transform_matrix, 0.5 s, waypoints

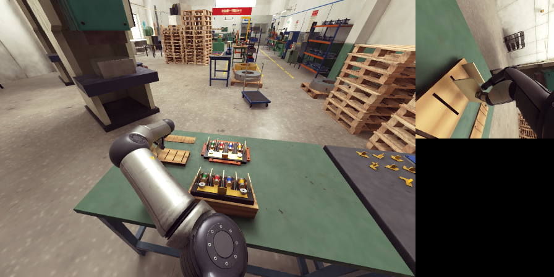R 443 -627 946, 2 -31 -95, 100 -8 5, 0, tips 13 33 104, 14 45 105, 5 37 54, -9 35 48. Base. Head -80 38. Camera 67 -87 1456, 14 -78 -62, -98 -17 0
matrix: 0.089 0.996 0.020 0.443 0.947 -0.079 -0.311 -0.627 -0.309 0.047 -0.950 0.946; gripper: 0.000; thumb: 0.013 0.033 0.104; index: 0.014 0.045 0.105; middle: 0.005 0.037 0.054; ring: -0.009 0.035 0.048
base: 0.000 0.000 0.000
head: -1.396 0.662

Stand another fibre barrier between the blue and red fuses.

matrix: 0.087 0.996 -0.017 0.319 0.956 -0.088 -0.279 -0.669 -0.279 0.008 -0.960 0.973; thumb: 0.014 0.041 0.102; index: 0.016 0.037 0.103; middle: 0.005 0.037 0.053
